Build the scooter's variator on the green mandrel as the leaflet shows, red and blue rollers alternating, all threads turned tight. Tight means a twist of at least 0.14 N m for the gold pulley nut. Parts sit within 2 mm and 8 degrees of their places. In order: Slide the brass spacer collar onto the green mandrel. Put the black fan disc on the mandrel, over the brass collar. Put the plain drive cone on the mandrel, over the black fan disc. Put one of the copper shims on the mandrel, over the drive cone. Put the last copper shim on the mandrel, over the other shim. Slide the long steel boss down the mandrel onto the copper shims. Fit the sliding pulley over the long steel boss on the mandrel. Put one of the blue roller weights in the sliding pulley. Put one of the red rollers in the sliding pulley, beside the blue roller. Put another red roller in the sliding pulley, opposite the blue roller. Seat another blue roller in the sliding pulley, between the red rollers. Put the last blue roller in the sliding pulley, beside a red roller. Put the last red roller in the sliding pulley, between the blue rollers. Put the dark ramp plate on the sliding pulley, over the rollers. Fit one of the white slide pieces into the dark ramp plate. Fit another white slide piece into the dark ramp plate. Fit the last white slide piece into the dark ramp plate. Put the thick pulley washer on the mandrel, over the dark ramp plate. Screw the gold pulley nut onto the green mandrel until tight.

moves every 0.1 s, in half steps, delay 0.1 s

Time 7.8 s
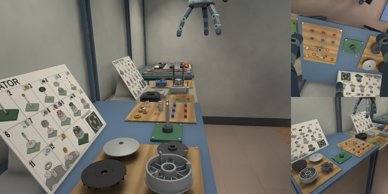C516 R553494450500600499450499413142t500418647i571541647m429541647e620426395

hold
B504498500
B515493500
B530487500
B542481500
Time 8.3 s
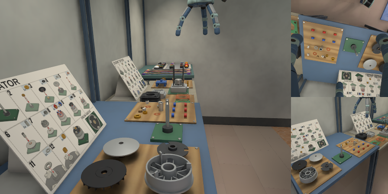C516 R550494454499600500450500413142t500418647i571541647m429541647e616426400

B549478501
B550477501
B545480500
B534484500
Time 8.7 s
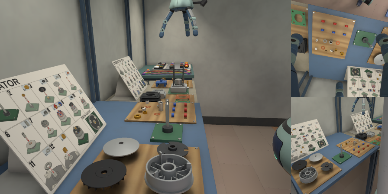C516 R535495475500600499450499413142t500418647i571541647m429541647e602426419

B521491500
hold
hold
hold
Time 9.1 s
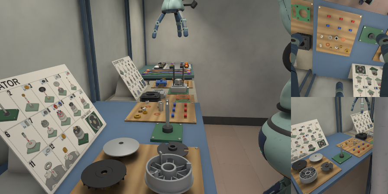C516 R532494478500600499450499413142t500418647i571541647m429541647e598426424

hold
hold
hold
hold
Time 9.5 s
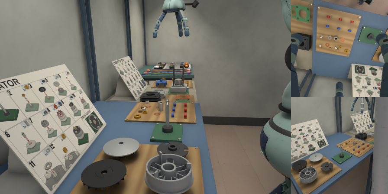C516 R532494478500600499450499413142t500418647i571541647m429541647e599426424

R493490495500502500500
R482490495500506500500t500505500i495497500m505497500
R469526490500508500500t500512500i490494500m510494500
R461568487500510500500t500511500i490494500m510494500
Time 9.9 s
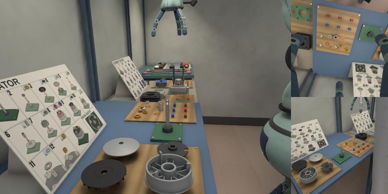C516 R528495477500600499447499415135t500424647i565538647m435538647e596427425

R455588484500512500500t500509499i491495499m509495499
R454590485500514500500t500506500i491495500m509495500
R457586485500514500500t500505500i490495500m510495500
R455588484500512503500t500506500i490494500m510494500
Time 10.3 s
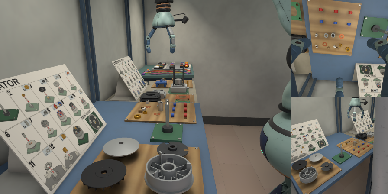C516 R518515474501600499439500421110t500434647i553531647m447531647e588431428

R455588484500512503500t500507500i490494500m510494500
R455590484500512500500t500508500i490494500m510494500
R455588484500512500500t500508500i490494500m510494500
R455588484501514501500t500508500i490494500m510494500
